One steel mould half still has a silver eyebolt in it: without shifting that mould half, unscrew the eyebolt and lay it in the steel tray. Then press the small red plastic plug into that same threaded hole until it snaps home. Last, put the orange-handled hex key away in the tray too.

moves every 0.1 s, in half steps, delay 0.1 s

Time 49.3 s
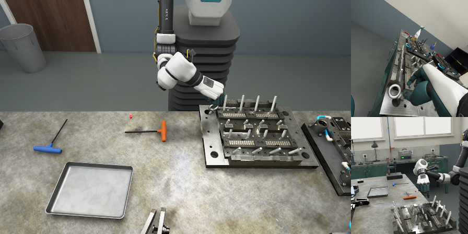C549 R545649397524597507593479471007t515531624i515562625m506543574r490540566l479539560e496640465

R518512516513532495500
R518516516511526495500
R514514514509520496500
R510508509506512498500
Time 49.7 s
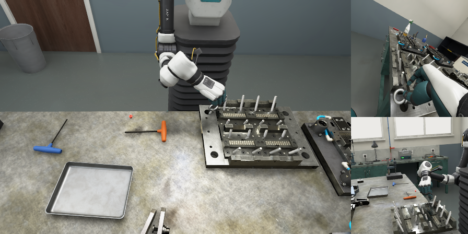C549 R548651400529595510585479452007t515531624i515562625m506543574r490540566l479539560e497642472

hold
hold
hold
R503508501
R504518500
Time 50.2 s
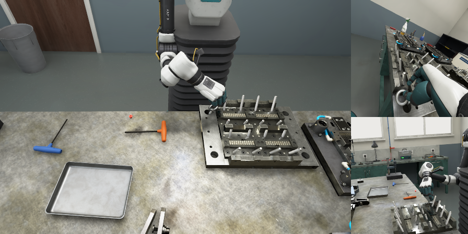C549 R549652400530595510583479448007t515531624i515562625m506543574r490540566l479539560e498643475

R506524500
R506520500
R506516500
R504512500
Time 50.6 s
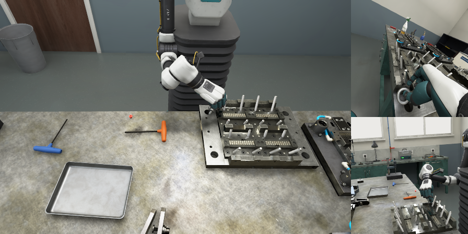C549 R549656400530595510583479448007t515531624i515562625m506543574r490540566l479539560e499643476

R504508498
hold
hold
R501496502
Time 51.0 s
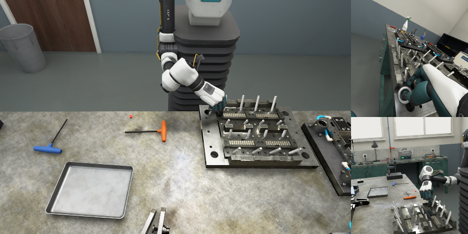C549 R550658400530595510583479448007t515531624i515562625m506543574r490540566l479539560e499643476

hold
Rt500506500i501496500
hold
Rt500506500i501495500
Rt500500499i500495500
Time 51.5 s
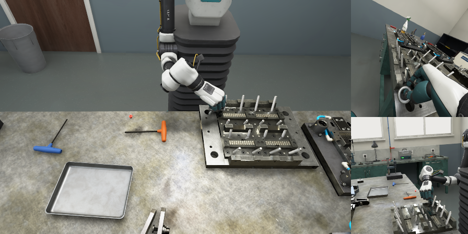C549 R550658400530595510583479448002t515535625i516559625m506543574r490540566l479539560e499643476

Rt500502500i500499500
Rt501510497i501492497m500500499r500500499l500500499
Rt502519494i502486494m500500497r500500497l501500497
Rt502523491i503481491
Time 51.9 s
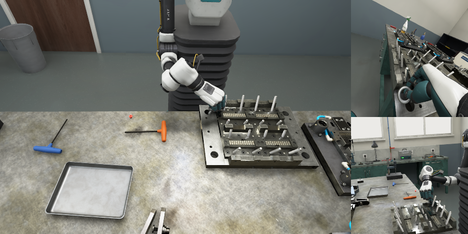C549 R550658400530595510583479448000t515536625i516558625m506544574r490540566l479539559e499643476

Rm500500497r500500497
Ri504481492m500500497r500500497l501500497
Rt503518493i503484494m500500497
Rt502511497i501490497m500500497r500500497
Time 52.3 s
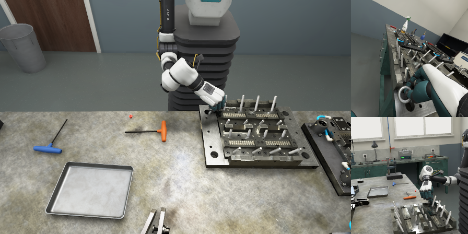C549 R550658400530595510583479448000t514538624i520556625m507544570r490540562l479539556e499643476

Rt503509497i496493497m500500497r500500497l500500498
Rt504508498m500500497l500500498
R500492500i500494498m500500497r500501497
R499486498t504508498m500500497l500501499
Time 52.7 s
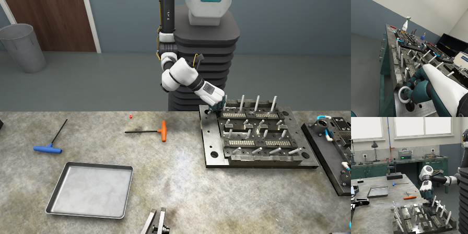C549 R550658400530595510583479448000t514537624i516557625m507544566r490540559l479539553e499643476

R497482499t503508498i501495499m500501498
R495482498t501506498r499502500
R488486492t499503499l500501500
R480486484t499503499i501497499m500500501
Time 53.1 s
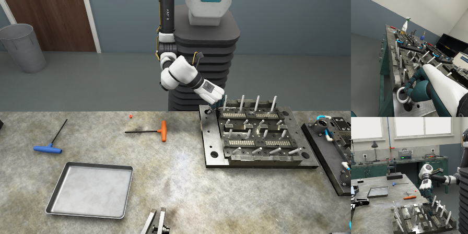C549 R549655399530595510583479448000t517542623i517554624m507545564r490541557l479540552e498643475

R472488475t499500501i500499501m500499510r500498509l500499507
R466490471t499501501
R466492471i500498501
R472494475i500498499r500500502
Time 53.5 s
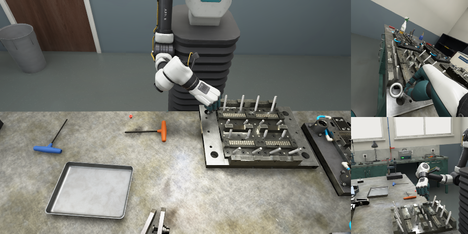C549 R543654395530595510583479448000t516541624i517554626m507543573r490540565l478539558e493642471

R485494485t500508497i501491497m500500499r500501499l501500499
Rt501513495i502486495m500500497r500500497l501500497
Rt500505499i501495499r500500497
Rt500504499m500500497r500500498
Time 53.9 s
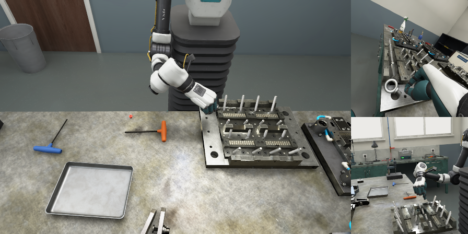C549 R540653392530595510583479448000t515542624i516552626m507544572r490540564l479539557e489640467

R502498506498496501500t500502499i500498499
R501498508496492502500t500495500i499505500m500500501r500500501l500500501
R502498516494484502500t500488500i499512500m500500504r500500502l500500502
R503496523491476504500t500487500i499513500
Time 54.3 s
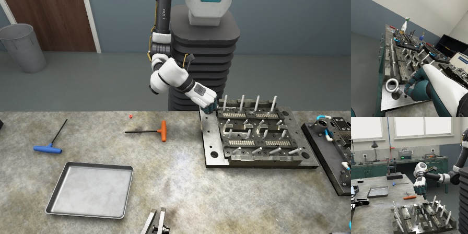C549 R540653393529595510585479451000t515539624i516554626m507544571r490540564l479539557e490641468

R503496527489470505500r500500502l500500502
R503496527487468505500
R503498527489468505500
R503498527489468505500
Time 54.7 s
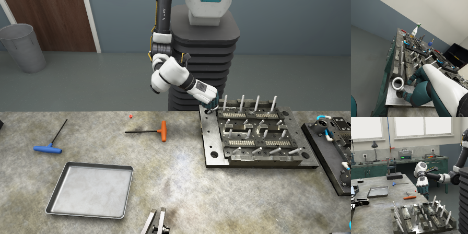C549 R540653397525596508593478469012t515528624i515566626m507544574r490540566l478539559e490641468

R504502526491472504500
R507508521493480503500
R511520515494488502500
R513528510
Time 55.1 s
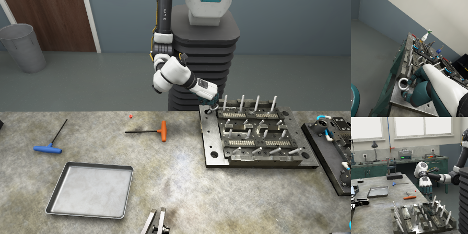C549 R540654401522597506597479486012t515528624i515566626m507544574r490540566l478539559e492641468

R511530506
R506526504
R502518499
R498508496502500504500
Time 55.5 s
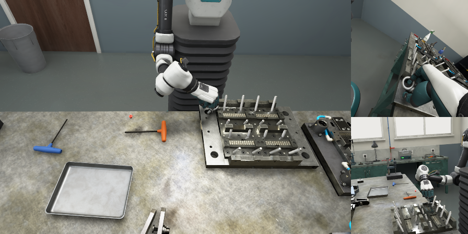C549 R542660402521598506597480488012t515528624i515566626m507544574r490540566l478539559e494642470

R498500494
R497498493500498506500
R498498494500498506500
R497498493500500506500i499500500
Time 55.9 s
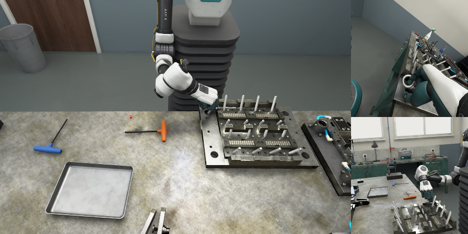C549 R541661401518598507598482488012t516528624i515566626m507544574r490540566l478539559e494641469

R497498493500500506500
R494498492500500506500
R494498492500500506500
R495498489500500506500
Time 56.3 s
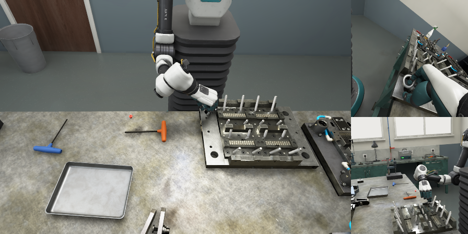C549 R540661400515599507598486489012t515528624i515566626m507544574r490540566l478539559e494641467

R495498489500500506500
R495498487500500506500
R495498487500500506500
R495498489500498506500
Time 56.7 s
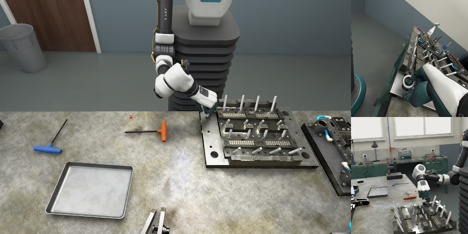C549 R538661397511599508599490488012t515528624i515566626m507544574r490540566l478539559e494640465

R497498493500498506500
hold
hold
hold
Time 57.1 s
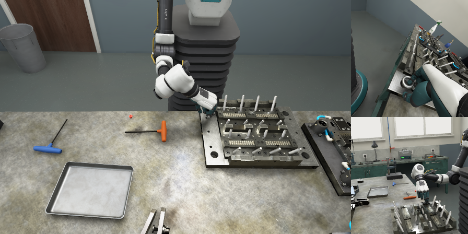C549 R537661396508599508599493489012t515528624i515566626m507544574r490540566l478539559e494639462

R501498502497494499500t500501500i500498500
R503498501493488499500t501510497i502489497m499500499r500501499
R504498500491478499500t500503500i500498500m499500500r500501500
R506498500489472500500t501512497i502488496m500500499r500500499l500500499
R506496498489466500500t501519493i503481492m500500497r500500497l501500497
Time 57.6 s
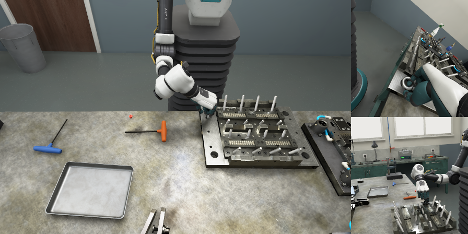C549 R537661396508600505600492496003t516534623i516560624m506544573r490540565l478539559e494638462

R504498498487466499500t499497501i499503501m500500501r500500501l500500501
R504498498487466499500t499492502i498510503r500500501
R504502500488468498500t499488504i498514504m500500502l500500502
R506500500489468500500t499493502i499507502m500500501
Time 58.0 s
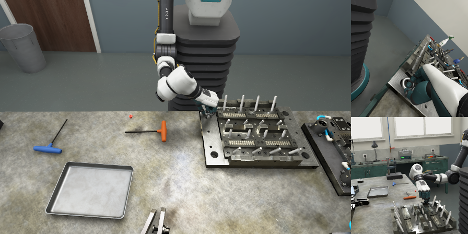C549 R538661395508600499598493519001t516535623i516559624m506544574r490540565l478539559e496637459

R506500500491472499500i500501500
R504502500494480500500
R503504501496490500500i500498499
R503506501
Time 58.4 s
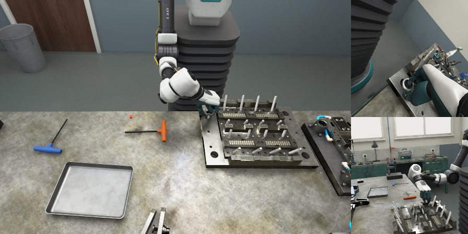C549 R539661394509599495593494536009t516530625i515564626m506544574r490540566l479539560e498636456

Rt498499500
Rt498499500
R503506501502500499500
hold
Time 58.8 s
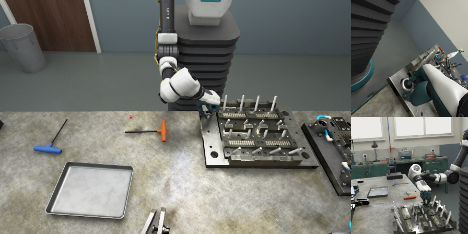C549 R539661394509599493592495538009t515530625i515563625m506544575r490540566l479539560e498636456

hold
Rt499501500
Rt500505500i500496500
hold
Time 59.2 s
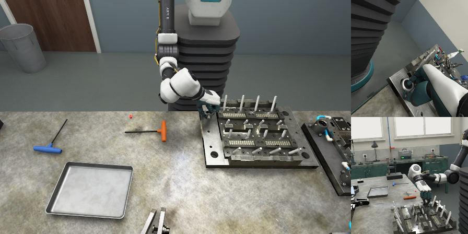C549 R539661394509599494592494538009t514530624i515563625m506544575r490540566l479539560e498635456

Rt501506500
Rt501501499i501496500
Ri501496500
Ri501496500
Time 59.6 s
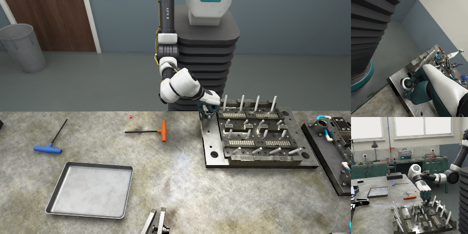C549 R539661394509599494592494538004t514533625i516559625m506544575r490540566l479539560e498635456

R501504502i500496500
Rt500499500i500496500
hold
Rt501503500i501496499m500500499
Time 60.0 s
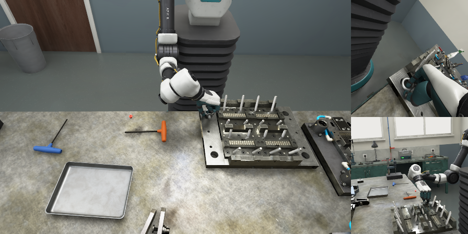C549 R539661394509599494592494538003t514532624i516555626m506544575r490540566l479539560e498635456

Rt501508499i501493497m500500497r500500498l500500498
Rt502511497i502490495r500500497l501500497
Rm500500497
Rt502511497i502490496m500500497r500500497l501501497
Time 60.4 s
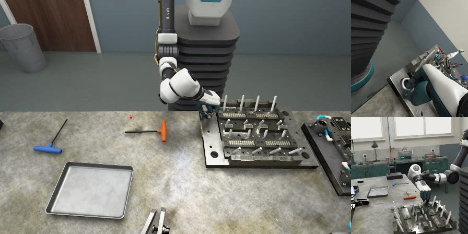C549 R539661394509599494592494538001t514533624i516553625m506544572r490540564l479539558e498635456

R503502503m500500497r500500497
Rm500500497l500500498
Rm500500497r500500497l500500498
hold
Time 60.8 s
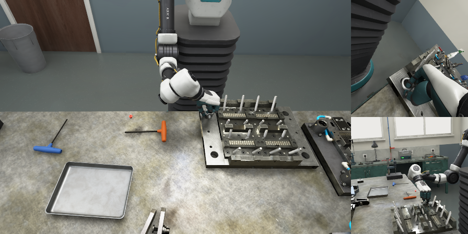C549 R539661394509599494592494538000t515533624i517554625m506544569r490540561l479540555e498635456

R498500501m500500497r500501497l500501498
R495496498
R491496495m500500497l500501498
R488496492i501489496r499501498
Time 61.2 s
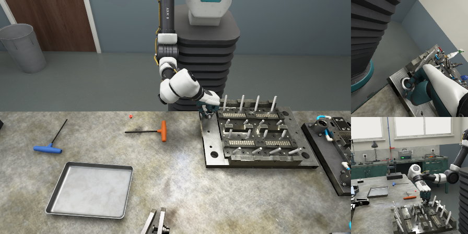C549 R538661394509599494592494538000t515534624i517554625m506544566r490541558l479541553e498635456

R487498490
R487498490m500501499l500501499
R487498490m500501499r500502499
R487496490t501507499i501493498
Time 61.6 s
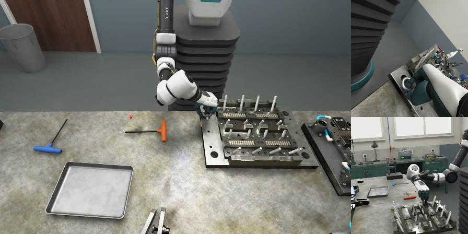C549 R536661392509599494592494538000t515534624i516554625m506544564r490542556l478541551e496634454

R487496490t501504499i501496499m500500501r500501501l501500501
R490498491m500499502r500499502l501499502
Rm500499503r500499503
Rl500499502
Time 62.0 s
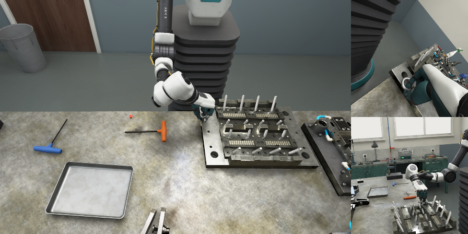C549 R533661390509599494592494538001t515533624i517554626m506545564r490543557l478542552e494633452

hold
hold
R499498503t501503499i500496499
R496498502t500501500i500499500
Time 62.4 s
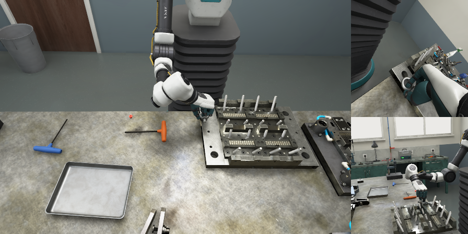C549 R533661390509599494592494538001t515533624i517554626m506544566r490542559l478541554e493633452

R494500500503500492500t500499500i500501500
R493502499506498484500t500496500i500503500
R495504498511498474500t500496500i500504500
R495504498514496466500
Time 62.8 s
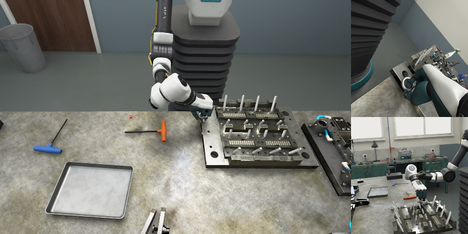C549 R532662390513599496592489538003t514532624i517556626m506544566r490542559l478541554e492633452

R496504500515496463500t500501500i500503500
R497504499513498464500
R500502500510498472500i499505499m500500501r500500501
R500500500507498480500i499503499m500500502r500500502l500500502
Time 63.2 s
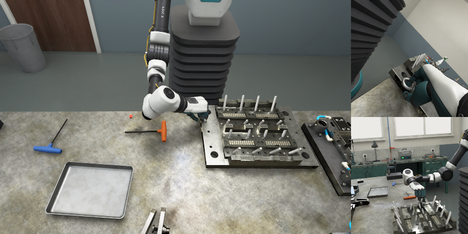C549 R532663389535593506586465538007t515530624i517559626m506544566r490542559l478541554e488631449

Ri499503500
Rm500500502r500500502
Rm500500502r500500502l500500502
Rm500500502
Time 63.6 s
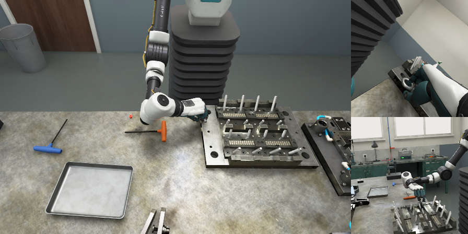C549 R532663389543590509582457538008t515531624i516563625m506544568r490542561l478541555e487630448

Rm500500502r500500502
Rt500504500i500495500m500500505r500498504l501498503
R501498502
Ri500494500
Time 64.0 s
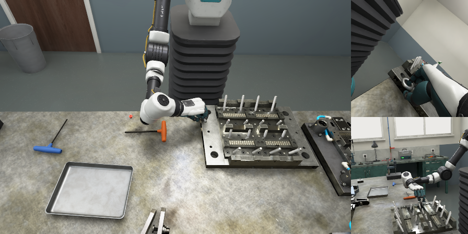C549 R532663389543590509582457538005t515533624i516561626m507544572r490541565l478540558e487630448

Rt501503501i501494500
Rt501503501i501494500
Rt500504500i501494499
Rt500506499
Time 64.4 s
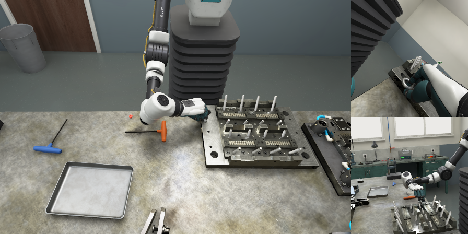C549 R532663389543590509582457538000t515536625i516556626m506544574r490540566l479539559e487630448

Rt500504498i501495498
Rt501509497i502490497m500500498r500501498l500501499
Rt501512496i502485495m500500497r500500497l501500497
Rt501512496i502485494
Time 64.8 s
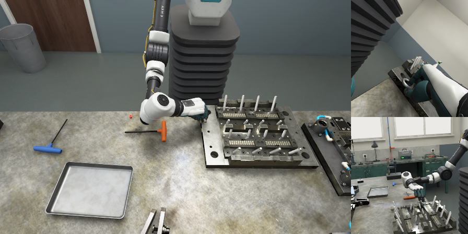C549 R532663389543590509582457538000t515539624i517554626m506544573r490540565l479539559e487630448

R501498502m500500497r500500497l501501497
R501498502i502487495m500500497r500500497l501501497
R501496502t501510496m500500497
R501496502500500500500m500500497r500500497l500500498
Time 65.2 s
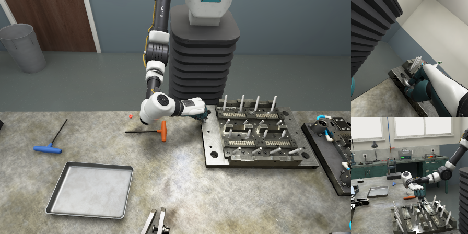C549 R532663389543590509582457538000t515541623i517552625m507544569r490540561l479540555e487630448

R501494502m500500497l500500498
Rm500500497r500501497l500500498
Rm500500497l500501498
Rm500500497r500501498
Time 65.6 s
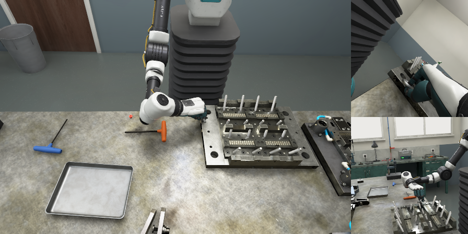C549 R531662389543590509582457537000t515541623i517551625m507544566r490541558l479540553e487630448

Rm500501498l500501499
Rm500501498r499501499l500501499
R503494501
R503488503r499501499
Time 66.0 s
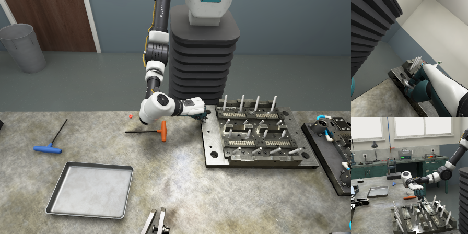C549 R531662389543590509582457538000t515541623i517551625m507545563r490541557l478541551e487630448

R505482502r500501499
R505478502t501509497i502491496
R505476502499502503500t501505499i501495498
R507476501498504505500t501506498i501494497
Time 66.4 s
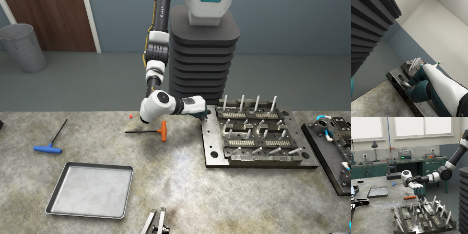C549 R532660389543590509582457537000t515541623i517551625m507545563r490542556l478542551e487630448

R507478501497506508500t501508498i501492497r500501500
R507480501498506510500t501509497i501490496
R507480501498506510500t501510497i502489496
R506478500498506510500t501511496
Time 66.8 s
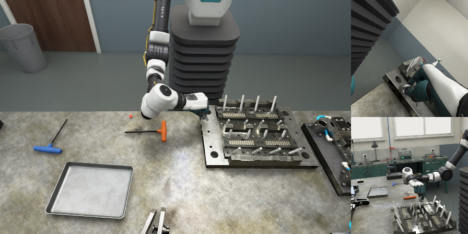C549 R533656389539592506585462535000t515541624i517551625m507545562r490543556l478542551e487631449

R506478500496506510500
R506478500496506510500i502489495
R507480501496506510500
R507478501498506510500
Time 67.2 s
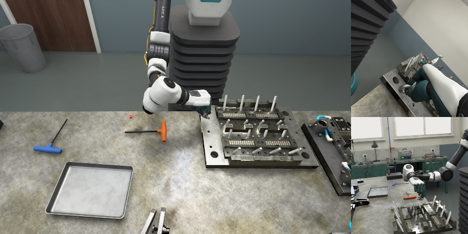C549 R533653388533594502589468533000t515541624i517551625m507545562r490543556l478542551e488631450

R506480500498506510500i502489496
R506480500497506508500
R506482500497506508500
R505486502
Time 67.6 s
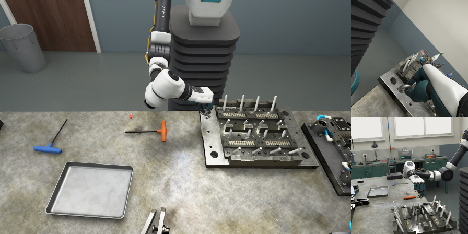C549 R534650388527596499592474529000t515541624i517551625m507545562r490543556l478542551e489631450

hold
hold
hold
R492490492499504503500
R479484481497512503500t501510497
